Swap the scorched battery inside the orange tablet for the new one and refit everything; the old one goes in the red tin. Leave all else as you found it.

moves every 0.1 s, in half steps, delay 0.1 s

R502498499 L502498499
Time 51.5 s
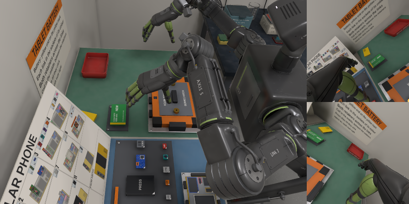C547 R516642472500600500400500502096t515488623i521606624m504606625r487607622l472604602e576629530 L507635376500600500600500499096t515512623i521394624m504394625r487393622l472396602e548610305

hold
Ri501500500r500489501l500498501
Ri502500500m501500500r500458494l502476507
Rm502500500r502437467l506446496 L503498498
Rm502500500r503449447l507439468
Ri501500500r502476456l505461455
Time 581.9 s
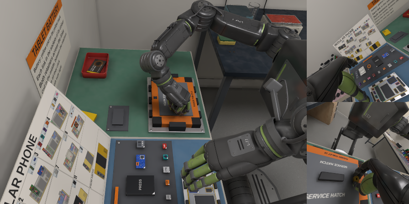C547 R534668398500600501583501444012t514532623i524559625m506559625r490543556l478542551e555607467 L541617308500600500600500504096t515512623i521394624m504394625r487393622l472396602e606606257

R501502502497616500500
R500502500500616500500e550464578
R498502501500608500500e546444550
R501500502497598500500
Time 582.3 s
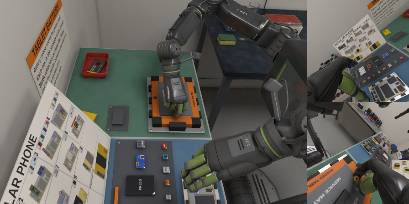C547 R534668398500600501512501401012t514532623i524559625m506558625r490543556l478542551e564598482 L541617308500600500600500504096t515512623i521394624m504394625r487393622l472396602e606606257

R501500502497580500500e534416494
R500500500498552501500
R500500500500530500500
R500500500500524500500t504518494
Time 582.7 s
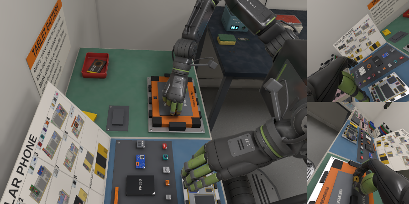C547 R534668398501600500469500405012t514532624i524559625m506558625r490543556l478542551e570583479 L541617308500600500600500504096t515512623i521394624m504394625r487393622l472396602e606606257

R500500500500524500500
R500500500500524500500
R501500502501524502500e513456457
R501500502501524502500e508472471
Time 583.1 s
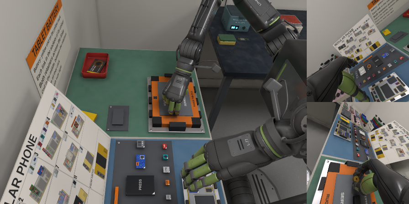C547 R534668398500600500453500412012t515532624i524559625m506558625r490543556l478542551e572573471 L541617308500600500600500504096t515512623i521394624m504394625r487393622l472396602e606606257

R501502502500524500500e505484484
R503502500499526498500e501494492
R504502502500538500500e490528526
R501502502500554500500
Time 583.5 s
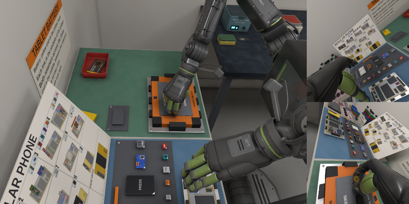C547 R534668398500600500434501424012t514532623i524559625m505559625r490543556l478542551e572573471 L540617308500600500600500504096t515512623i521394624m504394625r487393622l472396602e606606257

R500500503500564500500
R501500502500572500500
R501502502500590500500t504518494i497489496e471506449
R501502502500608500500
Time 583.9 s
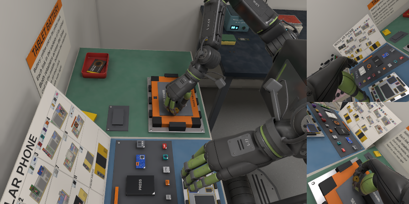C547 R534668398501600499404500471012t515532624i524559625m506558625r490543556l478542551e567578469 L541617308500600500600500504096t515512623i521394624m504394625r487393622l472396602e606606257

R501502502503616500500e470490392
R501502502503618500500e462516403
R501502502500616500500e448568436
R502502503500616500500e452578448
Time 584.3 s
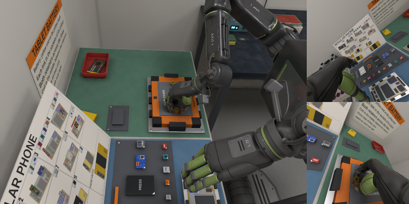C547 R534668398500600499416500555012t515532624i523559625m505558625r490543556l478542551e559583452 L541617307500600500600500504096t515512623i521394624m504394625r487393622l472396602e606606257

R502502503502616499500e473546435
R504502502502612499500e485524435
R504502502502592499500
R504502502500576497500e492520471
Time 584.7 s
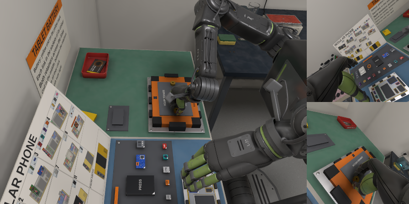C547 R534668398499600500481500598012t515531624i523559625m505558625r490543556l478542551e555591440 L540617307500600500600500504096t515512623i521394624m504394625r487393622l472396602e606606257

R504502502500568497500e511478456
R504502502500544500500e520460454
R503500500500518500500
hold
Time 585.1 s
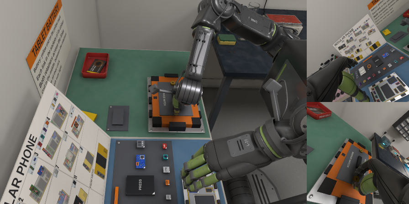C547 R534668398500600500514500599012t516532624i523559625m505558625r490543556l478542551e557586433 L541617307500600500600500504096t515512623i521394624m504394625r487393622l472396602e606606257

R502502503
Rt502516495i499491497m500494497
Rt501507498i499496499m500498499
R502498503500498500500t500499500i500501500m500501500
R501498502500486500500t500497500i499503500m500503500
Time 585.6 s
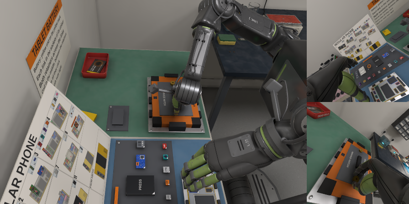C547 R534668398500600500514500599014t516530624i524560625m505558625r490543556l478542551e557586434 L540617308500600500600500504096t515512623i521394624m504394625r487393622l472396602e606606257

R501498502498470501500t500496500i500505500m500505500
R502498503498442501500e510478510
R502498503500412500500e510476525
R502496503500396500500t500501500i500503500m500504500r500498503l500500502e498500557
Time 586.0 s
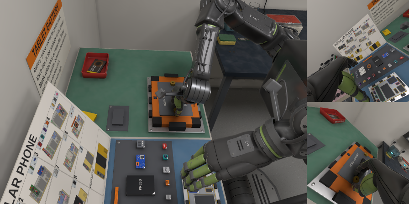C547 R534668398500600500471500596022t515527624i524564625m505563625r490543556l478542551e558582437 L540617308500600500600500504096t515512623i521394624m504394625r487393622l472396602e606606257

R501496502498394501500t500501500r500498506l501498505e493518579
R501498502498394501500m501503500r500500505l500498503e494530591
R500498500498394501500r500500503l501498505
R498498501498394501500t500499500r500500502l500499504
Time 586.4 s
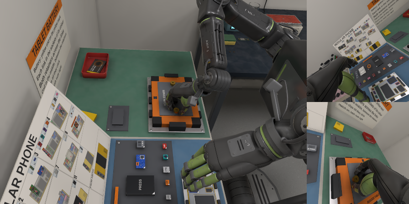C547 R534668398501600500410501545024t515527624i524567625m506567625r490541561l478540555e558587456 L540617308500600500600500504096t515512623i521394624m504394625r487393622l472396602e606606257

R500498500500394503500l501499504e528506598
R501498502498394501500r500500502l500500502
R501498502500394500500r500500502e537514590
R500498503498406501500
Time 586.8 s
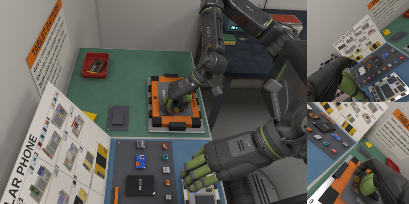C547 R534668398501600500406501466025t515527624i524567625m506567625r490541564l478539559e565589477 L541617308500600500600500504096t515512623i521394624m504394625r487393622l472396602e606606257

R500496503498422501500r500500502
R501498502500430500500
R500498500500436500500r500499501e513492513
R498498501498442501500r500499501
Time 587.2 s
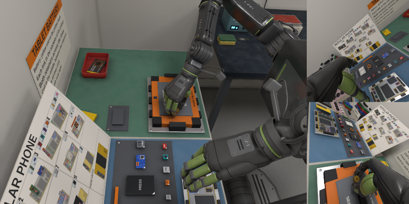C547 R534668398501600501438501421025t515527624i524567625m506567625r490541565l478539559e569590484 L540617308500600500600500504096t515512623i521394624m504394625r487393622l472396602e606606257

R498496501498444501500e497544522
R500498503498444501500e489578529
R501500504500438500500e483596521
R501498502500428500500e477600503
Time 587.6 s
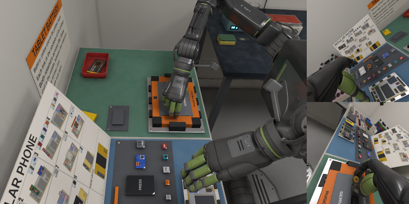C547 R533668397500600500477500403025t515527624i524567625m506567625r490540566l478539559e567604488 L540617308500600500600500504096t515512623i521394624m504394625r487393622l472396602e606606257

R504500502500420500500e473592485
R504500502500410503500
R503498500500398503500
R502498499500392500500
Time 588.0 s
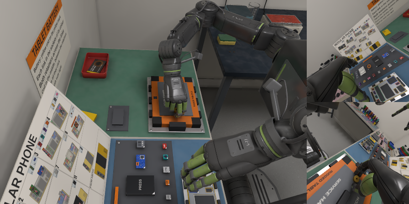C547 R534668398500600500544500410025t515527624i524567625m506567625r490540566l478539559e560618481 L540617308500600500600500504096t515512623i521394624m504394625r487393622l472396602e606606257

R503498500500392500500e454512412
R503498500500392500500e463494407
R503498500501392502500e471482406
R502498503500392503500e477480412
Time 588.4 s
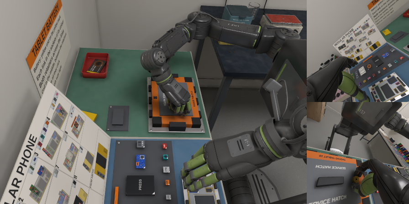C547 R534668397501600499595499470025t515527624i524567625m506567625r490540566l478539559e552619462 L540617308500600500600500504096t515512623i521394624m504394625r487393622l472396602e606606257

R502498503501392502500e484458411
R501496504502392503500e493444422
R501498504501400504500e498448436
R501498504501438502500
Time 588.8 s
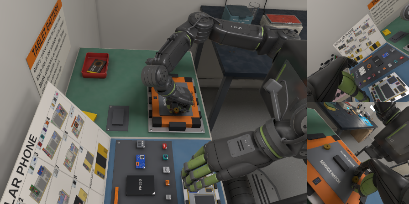C547 R534668397500600499588500547025t515527624i524567625m506567625r490540566l478539559e550609446 L540617307500600500600500504096t515512623i521394624m504394625r487393622l472396602e606606257

R501498504501478502500
hold
R501498502
Rt500503500i500495500m500496500
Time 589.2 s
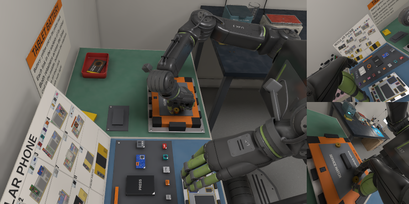C547 R534668398500600500583500556025t515527624i524567625m506567625r490540566l478539559e550608444 L540617308500600500600500504096t515512623i521394624m504394625r487393622l472396602e606606257

hold
R501498502500502500500t500503501i500495500m500496501
Rt499503501i500495500m500496501
Rt499504500i500494500m500495500
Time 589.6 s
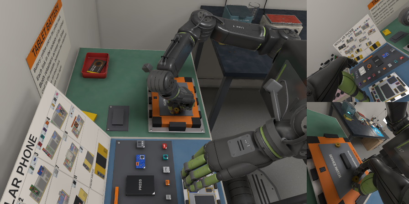C547 R534668398500600500584500555018t515529625i524561626m506562626r490540566l478539559e550608444 L540617308500600500600500504096t515512623i521394624m504394625r487393622l472396602e606606257

R502498503500502500500t499500500i500499500m500494500
R503498500500504500500t500503499i500498499m500498499
R503500500500518500500t501511497i499495498m500496498r500500499l501500499
R501500502500538500500t502517495i498492497m499494496r500500497l501500497e501502514
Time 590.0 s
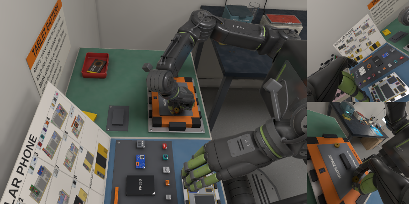C547 R534668398500600500587500549015t515530624i524560626m506559626r490540566l479539559e550609445 L540617308500600500600500504096t515512623i521394624m504394625r487393622l472396602e606606257

R501498502498572501500i498492497
R501498502498600501500i498492497r500500497e507504561
R501498502499614498500i498491497r500500497l500500498
R501498502499616498500t502516495l500500498e520498588
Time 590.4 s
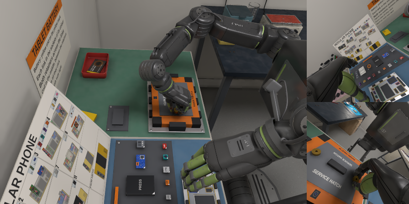C547 R534668398500600500599500483013t515532624i524560625m506559625r491540562l479539556e551610457 L540617308500600500600500504096t515512623i521394624m504394625r487393622l472396602e606606257

R501498502500614500500t502518495i498490497m500493497r500500497l500501498
R501498502500614500500t503519494i498489497m500492497r500500497l501501498e538484595
R501498502500616500500t503520493i498489496l500501498
R500498500500614500500i498488496r499501498l500501498e549462576
